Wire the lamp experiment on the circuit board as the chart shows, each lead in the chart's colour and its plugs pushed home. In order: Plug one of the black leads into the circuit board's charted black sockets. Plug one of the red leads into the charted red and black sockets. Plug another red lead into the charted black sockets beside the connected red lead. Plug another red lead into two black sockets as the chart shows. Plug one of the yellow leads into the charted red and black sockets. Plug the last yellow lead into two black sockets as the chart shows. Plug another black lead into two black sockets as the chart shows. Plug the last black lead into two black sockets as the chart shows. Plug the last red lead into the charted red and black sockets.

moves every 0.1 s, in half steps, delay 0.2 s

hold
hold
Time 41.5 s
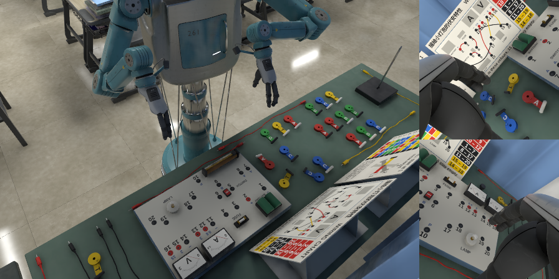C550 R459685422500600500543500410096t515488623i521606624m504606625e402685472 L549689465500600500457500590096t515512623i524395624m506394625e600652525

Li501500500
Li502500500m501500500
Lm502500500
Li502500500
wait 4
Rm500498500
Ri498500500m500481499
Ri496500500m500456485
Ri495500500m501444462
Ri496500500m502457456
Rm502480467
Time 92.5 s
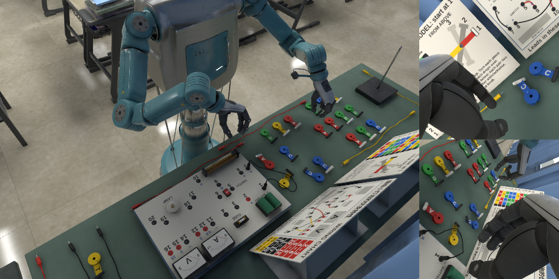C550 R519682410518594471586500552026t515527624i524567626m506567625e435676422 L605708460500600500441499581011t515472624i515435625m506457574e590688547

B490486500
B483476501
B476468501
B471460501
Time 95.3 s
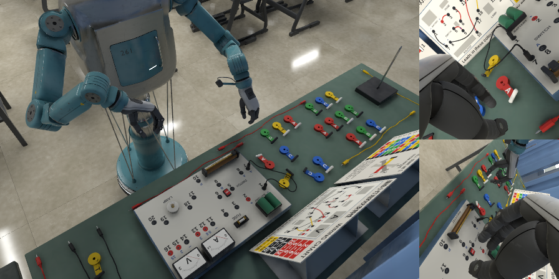C550 R451682410518594471585500552026t515527624i524567626m506567625e366676421 L537722461500600501441499581009t515470624i515435625m506457574e517692551

L503584503t500494499i501505499m500500498
L502558501t500503500i500499500m500500501
L501534502m500500501
L498516501499500498500i499495501
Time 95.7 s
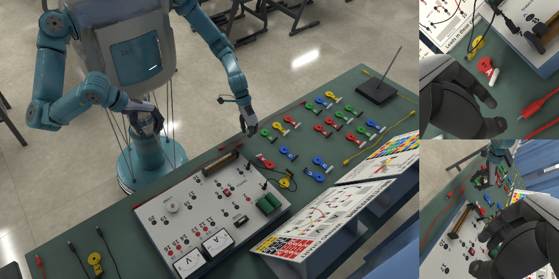C550 R451682410518594471585500552026t515527624i524567626m506567625e366676421 L539744462499600500440499580004t516467624i516438625m506457574e512697553

L500506500
hold
hold
hold
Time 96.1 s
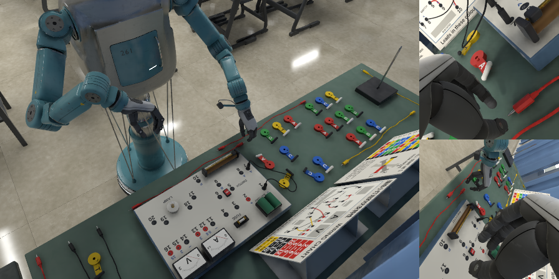C550 R451682410518594471585500552026t515527624i524567626m506567625e366676421 L539749462500600500440500580009t515470624i516436625m506457575e510698554

hold
L489504491
L480512483
L478516482
L481516485
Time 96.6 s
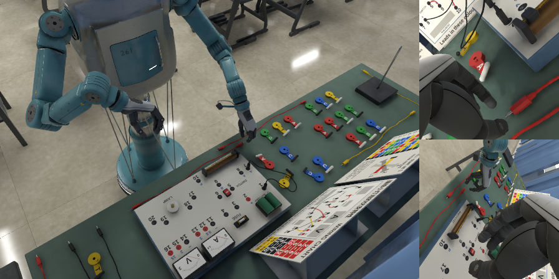C550 R451682410518594471585500552026t515527624i524567626m506567625e366676421 L538750461500600500440500580009t515471624i516436625m506457575e510698553

L489514493
L495512497
L500510500
L500506500
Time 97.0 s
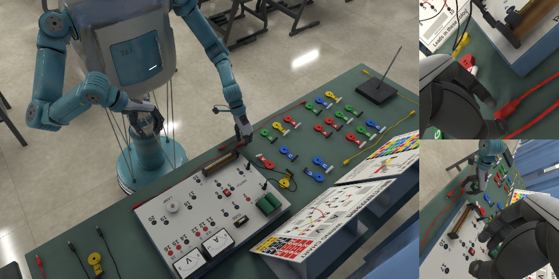C550 R451682410518594471585500552026t515527624i524567626m506567625e366676421 L534753459500600500440500580009t515471624i516436625m506457575e507700550

hold
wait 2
L500502500t500496500i500503500
L500506500
L500508500i500503500
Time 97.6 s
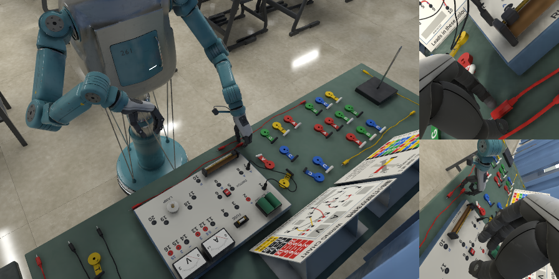C550 R451682410518594471585500552026t515527624i524567626m506567625e366676421 L534754459500600500440500580009t515471624i516436625m506457575e507700550

L501510502t500497500i500504500
L501512502
L499514502t500496500i501504500
Li501505500
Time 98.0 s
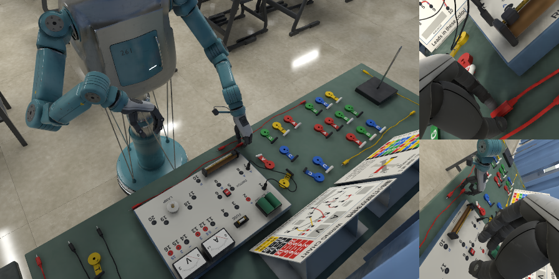C550 R450682410518594471585500552026t515527624i524567626m506567625e366676421 L534754458500600499440501580005t515468624i515438625m506457575e506700550

Lt500496500i501505500
Lt500495500i500502500
Lt500497499i500504499m500500499
Lt500495498i501506498m500500497
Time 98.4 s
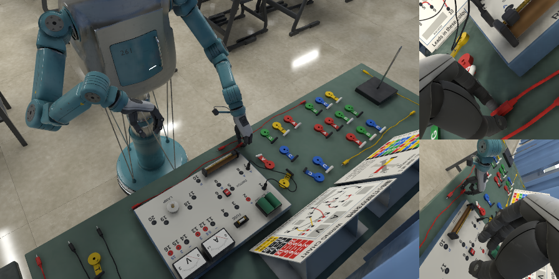C550 R450682410518594471585500552026t515527624i524567626m506567625e366676421 L535754458501600499440501580002t515466625i516441626m506457575e506700550

hold
R504500501i500499500 Lt500493499i501508498m500500497
R512504507503500503500 L497510505m500500497
R527512513508500506500 L497504505
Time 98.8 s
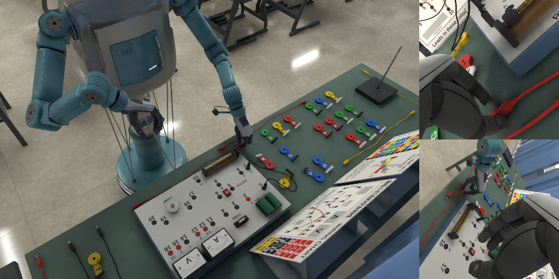C550 R450682410518594471585500552026t515527624i524567626m506567625e366676421 L535754458501600499440501580001t515465624i516442626m506457572e506700550

R553522523514500510500 L499490504t501494498m500500497
R576530535519500513500 L499472504
R591536545524500516500 L502450499m500500497
R599542549527498519500 L500436500e522484504
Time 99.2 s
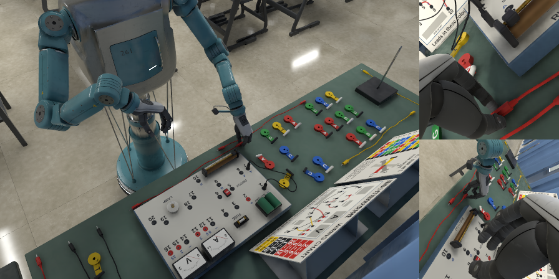C550 R459686414512597479585501552025t515526624i523567626m506567625e373676421 L534752459500600500440500580001t515465625i516442626m507456569e507700550

R603544550529498518500 L498430499499498504500
R603542550529500518500 L493434498497496509500
R596540548526500517500 L483446493489490518500
R584536543521500514500 L472464490484482528500
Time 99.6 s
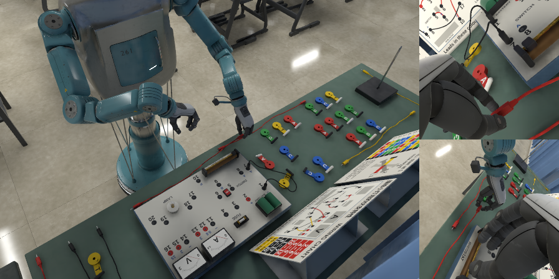C550 R480695426498600500584502554025t515526624i523566626m506567625e395674426 L534739458498600499439500579001t515465625i516442626m507456567e510698551

R560526532516500510500 L462480486481476539500
R537516518508500506500e539466519 L458488486476474545500
R517508507502500501500 L454492485474472546500
L453494483474472546500
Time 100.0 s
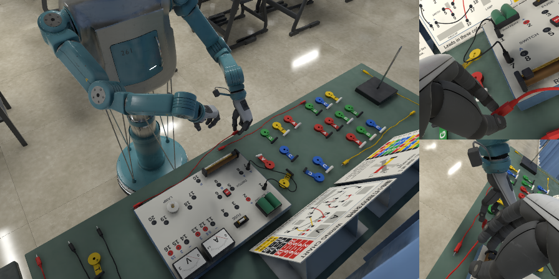C550 R495702435487598515584503554025t515526624i523566626m506567625e416666435 L527731456476596484429494570001t515465625i516442626m507456567e509699551

L453494483474472546500
L454496485474472546500
L452496486475472547500
L452496486475472547500
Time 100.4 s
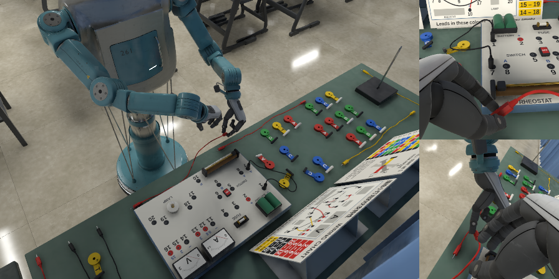C550 R496702435487598515584503554025t515526624i523566626m506567625e418664436 L515729451452578459420480557001t515465625i516442626m507456567e500705553

L451498484474472546500e435524514
L449498484474472544500e450516522
L454498485476474543500e466510527
L459498488478478538500e476506524
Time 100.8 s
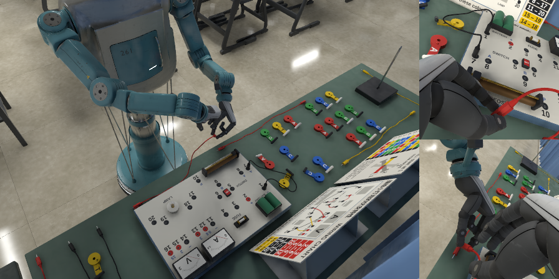C550 R496702435487598515584503554025t515526624i523566626m506567625e418664436 L504727447441548435419461545001t515465625i516442626m507456567e486710555

L468498491484484528500e480504517
L479498494491490517500e486504509
L491500497496494507500e493502504
hold
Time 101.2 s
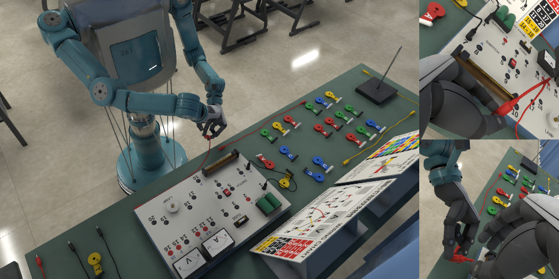C550 R496702435487598515584503554025t515526624i523566626m506567625e418664436 L496726444443523421425448540001t515465625i516442626m507456567e480712559

L500500500
hold
hold
R502512501
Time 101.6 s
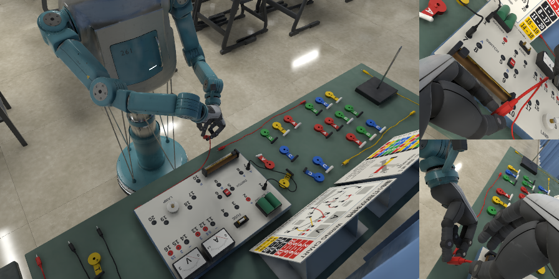C550 R496702435487598515584503554025t515526624i523566626m506567625e418664436 L496726443444521420425447539001t515465625i516442626m507456567e479712560

R504526505e496504501
R504544511499500498500e493512498
R502558514e489516499
R500562515498500499500e494516500
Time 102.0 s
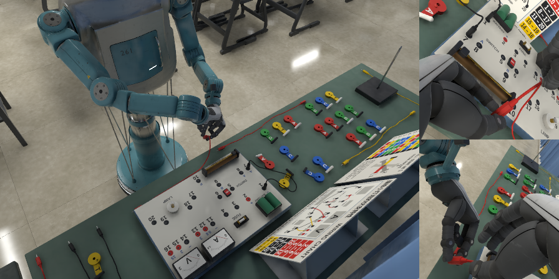C550 R497706436487598515584503554025t515526624i523566626m506567625e418664436 L496726443444521420425447539001t515465625i516442626m507456567e479712560

R499554511e494514502
R500538506e497508503
R499522502e498504501
R500510500
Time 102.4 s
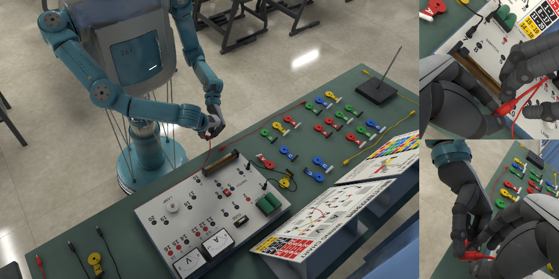C550 R497718439488598513584503554025t515526624i523566626m506567625e416667436 L496726443444521420425447539001t515465625i516442626m507456567e479712560

hold
hold
hold
R496502501t500505500i500494500m500495500
R495504504
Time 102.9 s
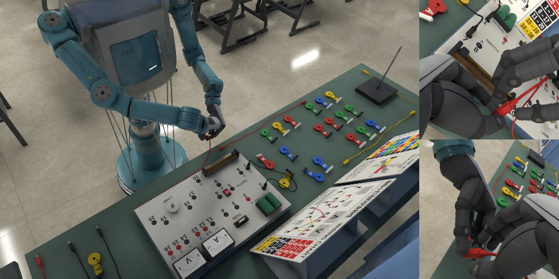C550 R497720439488598513584503554025t515526624i523566626m506567625e416668436 L496726443444521420425447539001t515465625i516442626m507456567e479712560

R497506503t500505500i500494500m500495500
R499504502t500504500i500494500m500495500
Rt500504500i500494500m500495500
Rt500504500i500494500m500495500
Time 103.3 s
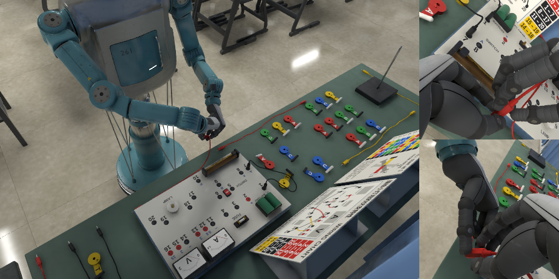C550 R496721439488598513584503554015t515531624i524560626m506562625e415669436 L496726443444521420425447539001t515465625i516442626m507456567e479712560

Rt500504500i500493500m500494500
Rt500499500i500499499m500495500
Rm500494500
Rt500506499i499494498m500499499
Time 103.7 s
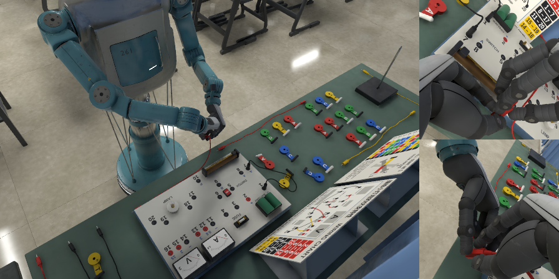C550 R496721439488598513584503554007t515534625i524556627m506556626e415669436 L496726443444521420425447539001t515465625i516442626m507456567e479712560

Rt500511497i499493498m500499498
Rt500512497i499493499
Rt501510497m500497498
Ri498493498
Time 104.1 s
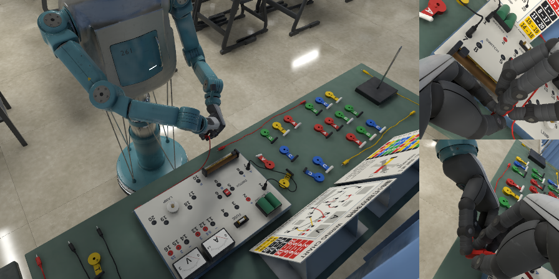C550 R496721439488598513584503554006t515534625i525554626m506555626e415669436 L496726443444521420425447539001t515465625i516442626m507456567e479712560

Rm499495498 Lt501495499i501505499
Lt500498500i500502500
Lt500501500i500499500
Rm500496498 Lt500502500
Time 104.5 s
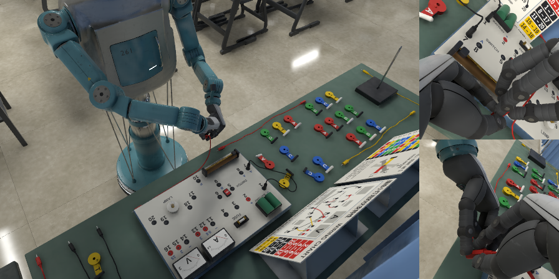C550 R496721439488598513584503554005t515535624i525554627m506555625e415669436 L496726443444521420425447539001t515465625i516442626m507456567e479712560

Rt501510497 Li500498499
Lt500503500i500498500
Lt500505500i499493500m500500501
Lt500510500i499490500m500501503
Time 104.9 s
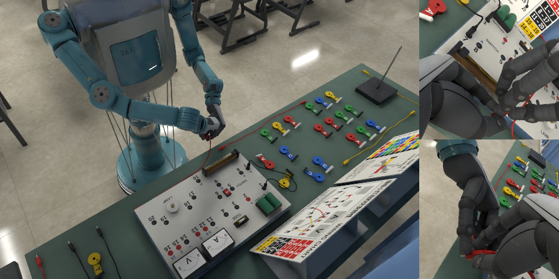C550 R496721439488598513584503554005t515535624i525554626m506555625e415669436 L496726443444521420425447539004t515467625i516440626m507456567e479712560

Rt502508498 Lt500507499m500502504
Li500496499m500501504
Lt500501500
Lm500500502
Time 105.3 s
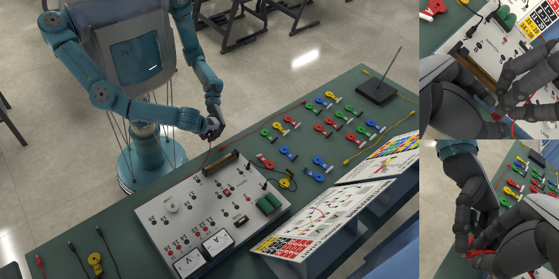C550 R496721439488598513584503554005t515535625i525554626m506555625e415669436 L496726443444521420425447539016t515475624i515431626m507458570e479712560

Lm500500502
Lm500499502
hold
L501500502
L501500504m499499501
L507498510
R501498502 L514494519499502498500
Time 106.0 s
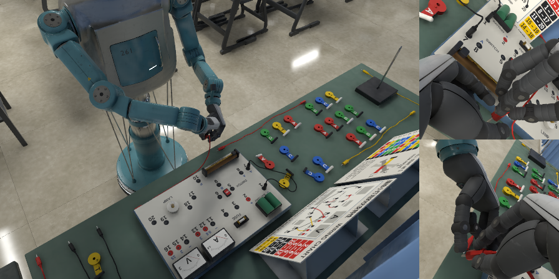C550 R496721439488598513584503554005t515534625i524554626m506555625e415669436 L496726444444521420425447539017t515476625i515431625m507457573e479712560

R501484502494500495500 L523490528500508492500
R503464503486500490500 L530486537500516481500
R508434506476502482500 L532484536501524468500
R514408512468502476500 L532484530500532458500
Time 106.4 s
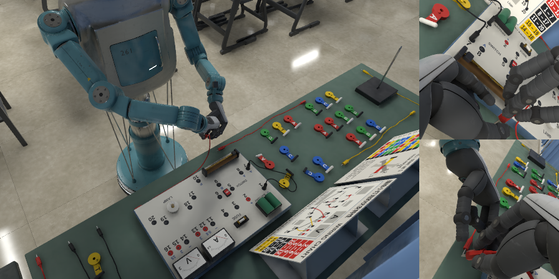C550 R496720439490599512584502554005t515534625i524554626m506555625e414669435 L499725447442523421424449541017t515476625i515431625m506457574e483711564

R527398519465500475500t502510497m500497499 L532482528500538452500
R542400523470500478500t502511497e515452489 L530484529500540452500
R559404528476500484500t502512496i498493497m500496498 L530482529500538452500
R570410531482500489500 L529482527499538450500
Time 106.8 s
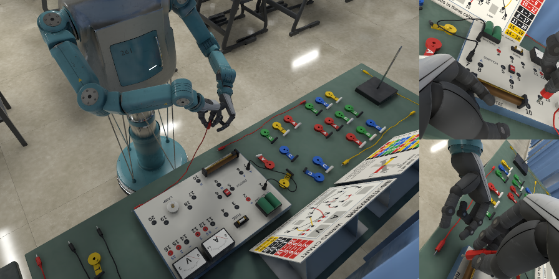C550 R500702441506599490585501553005t515534625i524554626m506555625e409666429 L505722455436541436424472558017t515476625i515431625m506457574e499704571

R573416532484500490500e560422532 L524482522500538452500
R568424529487500491500i498492497e549410531 L516482518500536454500
R548444521489500493500e535426525 L497482503502534458500
R526464511494500494500e516448512 L478482488501530462500
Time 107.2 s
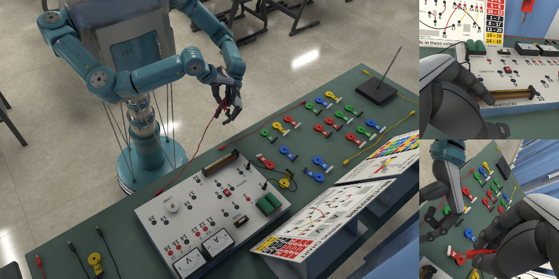C550 R515682447515596475585500553005t515535624i525554626m507555625e420651433 L511719462439565454438498578017t515476625i515431625m506457574e513693575

R495476489496500495500t502510497i498493498e489464485 L463480476501528464500
R461480468497500497500t502508498i498494498m500497499 L453480469500526466500
R427478445495500497500 L450480465500526466500
R402470427495500497500t502510497i498493497m499496498 L452480467500526466500
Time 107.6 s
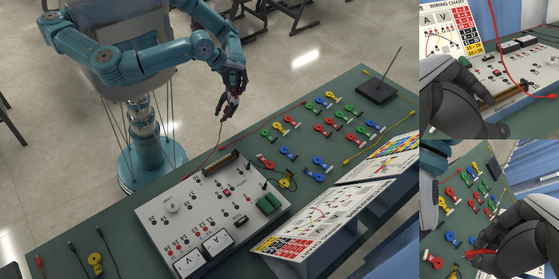C550 R521673449519593469585500553004t515535624i525554626m507555625e423638435 L508716460453582467459513591017t515476625i515431625m506457574e518689570

R390466421495500497500t502511497 L450478467501526468500
R388466421495500497500t502513496i498492497 L450480467501524468500
R392466422495500497500m500496498e391492452 L452480467500524466500
R402462427495500497500t502512496 L453480469500526466500
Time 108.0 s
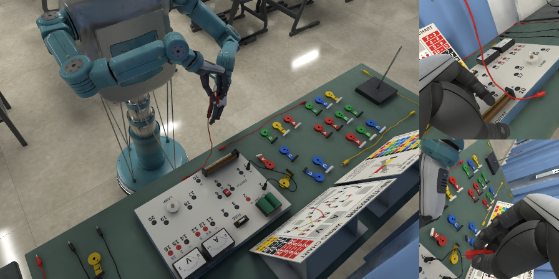C550 R502666434522591466585500552005t516535625i525554626m506555625e405637420 L498712453469592475482520596017t515476625i515431625m506457574e519690559

R432456450496500499500 L451482469501526468500
R463450474 L451482469501526468500
R486444490 L453482469498526467500
R497442497t502508498i497494498m500497499 L453482469498526467500
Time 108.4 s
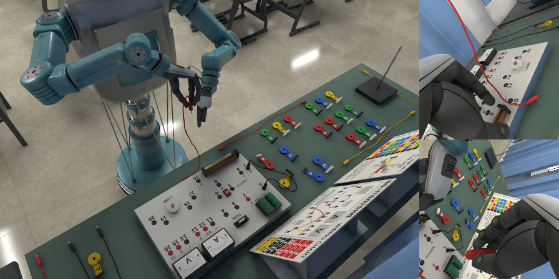C550 R482658420524589462585499552004t515535624i525553626m506555625e385636413 L488708446488597480506521598017t515476625i515431625m506457574e519689545

R499438498 L451482469501526468500
R500432500 L451482469501524468500
R500412500 L451484471500524466500
R500396500e520438519 L451484471500526466500
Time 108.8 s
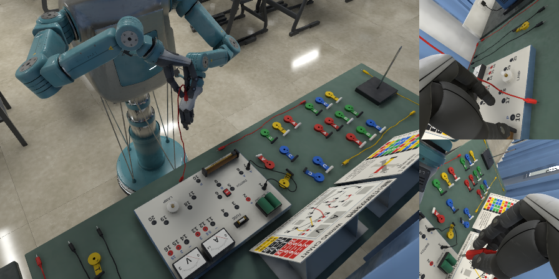C550 R480645419524589462585500553005t516535625i524554626m506555625e385629413 L478704440509598480530517594017t515476625i515431625m506457574e516686530

R500408500e517440520 L453484470501526468500
R500434500498500499500t502511497 L456484474499522471500
R500466500t502512496i498492497m500496498 L467488481500516479500
L479492487500510487500
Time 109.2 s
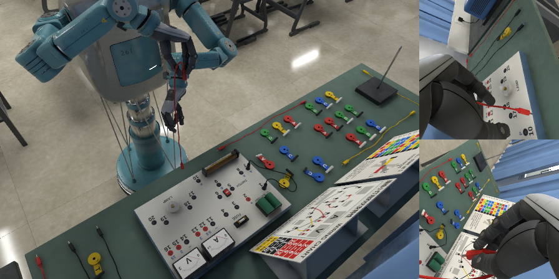C550 R480626419524589462585500553005t516535625i524554626m507555625e389618417 L469700433529593477550506586017t515476625i515431625m506457574e511680516

L490498495500506494500
L498500499
hold
hold
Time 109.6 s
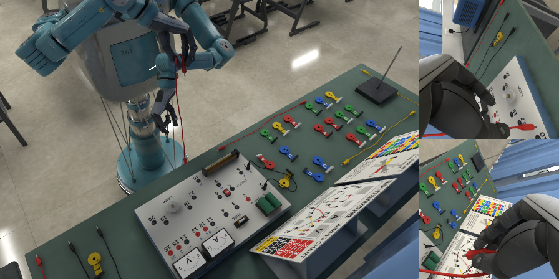C550 R480621419524589461585500553004t516535624i524554626m507555625e390615418 L464698430537589474558500582017t515476625i515431625m506457574e508677510

hold
hold
hold
Lt500502500i500496501m500500503
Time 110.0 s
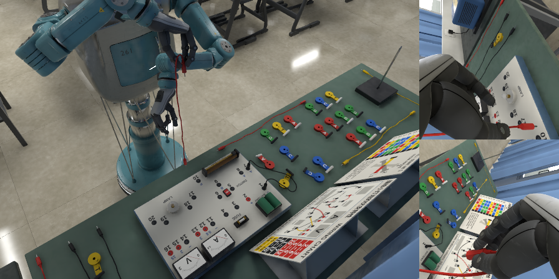C550 R480621419524589461585500553004t516535624i524554626m507555625e390615418 L464698430537589474558500582017t515476625i515431625m506457574e509677510

Lt500512501i501486502m500500515
Lt500525501i505474501m499483539
Lt501529499i505473499m498452547
Lt501526497i506478497m501440535
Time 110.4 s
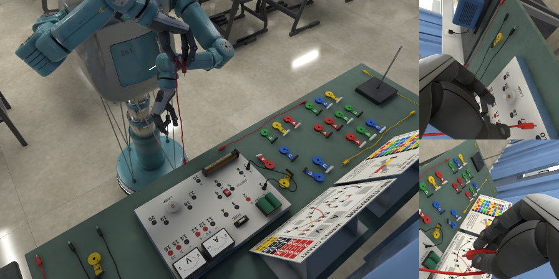C550 R480621419524589461585500553004t516535624i524554626m507555625e390615418 L464698430537589474558500582022t515478625i515426626m506457578e509677510

Li505488498m502453514
Li504494498m502476501
hold
hold
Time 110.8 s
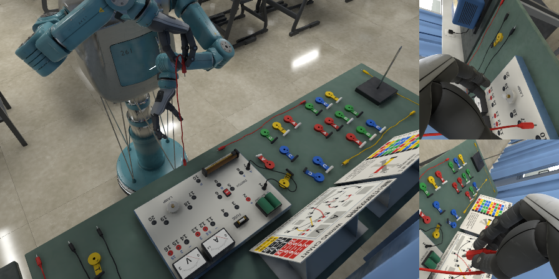C550 R480621419524589461585500553004t516535624i524554626m507555625e390615418 L464698430537589474558500582095t515509624i522397625m506402626e509677510

Li500499500
Lm500499500
hold
hold
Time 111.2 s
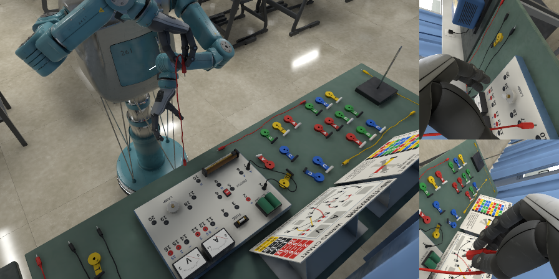C550 R480621419524589461585500553004t516535624i524554626m507555625e390615418 L464698430537589474558500582096t515512623i524394624m506394625e509677510

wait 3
Ri498493498m499496498
hold
hold
Rt500511497i498491497m500495498
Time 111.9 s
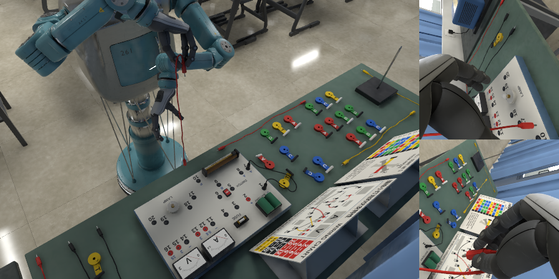C550 R480621419524589461585500553004t516535624i524554626m506555625e390615418 L464698430537589474558500582096t515512623i524394624m506394625e509677510

hold
L501506498t500489502i500509502m500505500
L503520491500504500500t500484502i500514502m500511500
Rt501509498i498494498m500496499 L511542480500508500500t500484501i500514501m500512500
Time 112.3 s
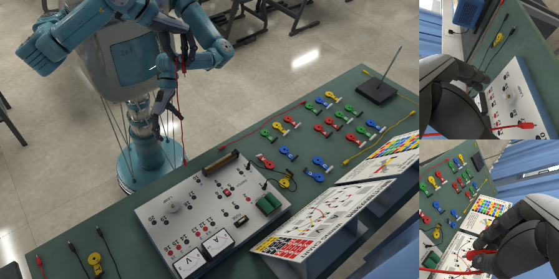C550 R480621419524589461585500553004t515535625i525553626m507555625e390615418 L464698430537589474558500582096t515512623i524394624m506394625e509677510

L517566468500514500500t500489500i500510500m500512500
Rm499496498 L524580461500516500500t500490499i500508499m500512500
L529582458498514501500t500488500i500510500m500512500
L531568459498510501500t500486500i500510500m500512500
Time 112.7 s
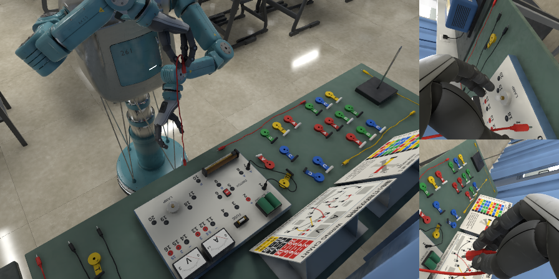C550 R480621419524589461585500553005t515534625i524553626m507555626e390615418 L467709424535589472564499577070t516494625i524410626m506408625e508679512

L531548463t500488500i500512500m500512500
L527532471t500491500i500512500m500512500
L519518481t500502500i500501500m500502500
L510508491t500497499i500502499m500502499
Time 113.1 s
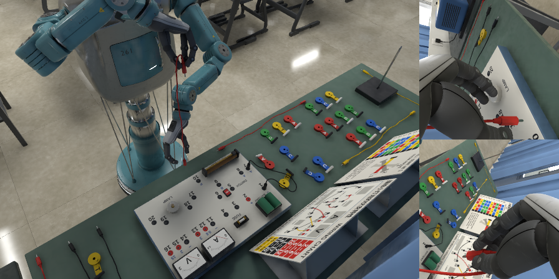C550 R480621419524589461585500553004t515534625i524553626m506554625e390615418 L473722416533589469568500573042t515480624i524423626m506423626e506681512

L503502497t499500500i500504500m500503500
L502502499500502500500t500496500i500506500m500505500
Lt500497500m500504500
L500500500t500498500m500501500
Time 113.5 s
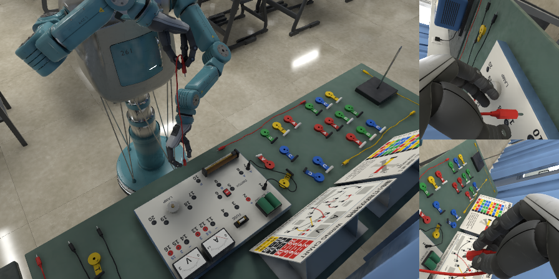C550 R480621419524589461585500553004t515534625i524553626m506554625e390615418 L475724414533589469568500573035t515478624i524429625m506428625e505681511

L500502500i500503500m500502500
L500508500t500496500i500506500m500505500
L500512500
L498510501t500496500i500506500m500505500
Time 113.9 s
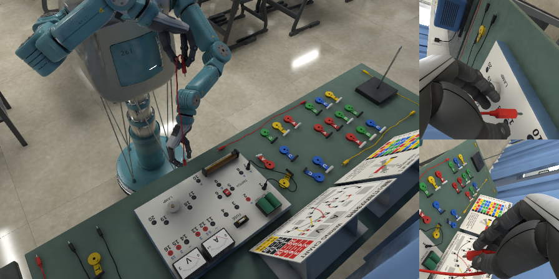C550 R480621419524589461585500553004t515534625i524553626m506554625e390615418 L476725414533589469569500573029t515476624i524432626m506431625e506680511

L498506501t500496500i500506500m500505500
Lt500496500i500506500m500505500
Lt500496500i500506500m500505500
Lt500496500i500506500m500505500
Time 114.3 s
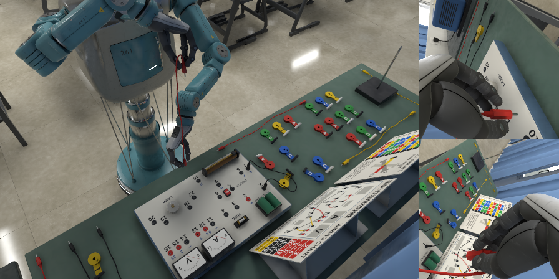C550 R480621419524589461585500553004t515534625i524553626m506554625e390615418 L475727414533589469569500573017t515471624i524440626m506437625e505681511

Lt500496500i500507500m500505500
Lt500496500m500505500
Lt500501500i499502499m500505500
Lt500498499i499505498m500501499
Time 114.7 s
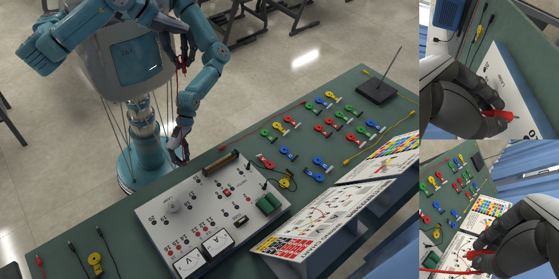C550 R480621419524589461585500553004t515534625i524553626m506554625e390615418 L475727414533589469569500573008t515467625i525446627m506443626e505681511

Lt500493498i499505498m500501498
Lt501488497i499506498m500502498
Lt501487496i498506498m500504498
hold
